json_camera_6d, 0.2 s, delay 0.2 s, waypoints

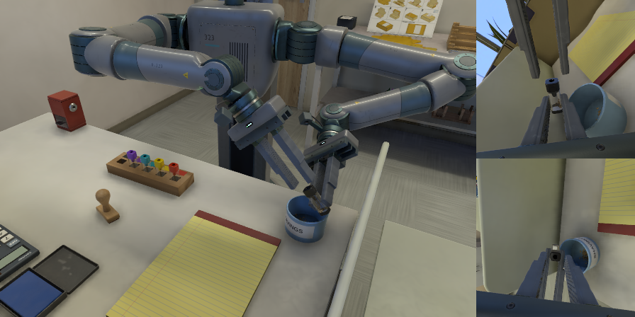R 126 41 648, 61 78 13, -60 35 72, 34. L 171 89 663, -30 73 -62, -61 36 71, 21. Base. Camera 531, 1 -84 -54
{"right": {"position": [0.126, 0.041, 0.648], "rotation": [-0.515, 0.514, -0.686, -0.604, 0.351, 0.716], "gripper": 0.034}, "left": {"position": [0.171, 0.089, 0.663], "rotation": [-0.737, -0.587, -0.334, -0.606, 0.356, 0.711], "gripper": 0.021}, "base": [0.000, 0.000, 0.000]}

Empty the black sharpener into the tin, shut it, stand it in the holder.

{"right": {"position": [0.127, 0.041, 0.648], "rotation": [-0.514, 0.514, -0.686, -0.604, 0.350, 0.716], "gripper": 0.034}, "left": {"position": [0.173, 0.089, 0.662], "rotation": [-0.740, -0.582, -0.338, -0.604, 0.353, 0.715], "gripper": 0.000}, "base": [0.000, 0.000, 0.000]}
